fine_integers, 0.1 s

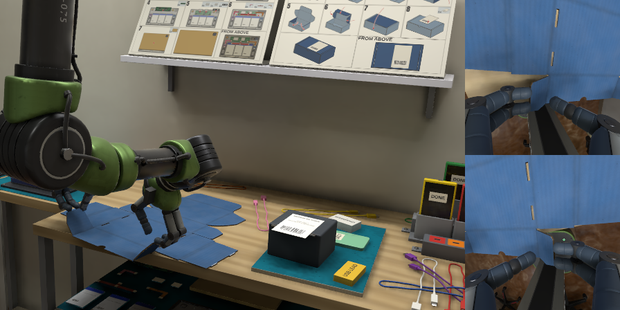R 364 -105 868, 4 24 -97, -2 -97 -24, 23, tips 0 -18 129, 12 22 130, -12 22 129. L 372 141 868, 3 -25 -97, -3 -97 25, 24, tips 0 18 129, 12 -23 130, -12 -23 130. Base. Camera -387 -789 1308, 81 53 -24, 56 -83 5
36409,-10535,86799,-28943,341,-589,2307,0,-1773,12926,1151,2243,12967,-1152,2246,12920,37207,14050,86808,28922,-432,535,2370,0,1810,12940,1151,-2257,13032,-1152,-2283,12981,0,0,0

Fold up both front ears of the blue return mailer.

36286,-6072,86257,-28323,263,-831,1148,0,-1795,12936,1151,1010,12749,-1152,1013,12804,36776,9485,86271,28243,-491,710,1106,0,1851,12915,1151,-960,12757,-1151,-935,12810,1,1,1
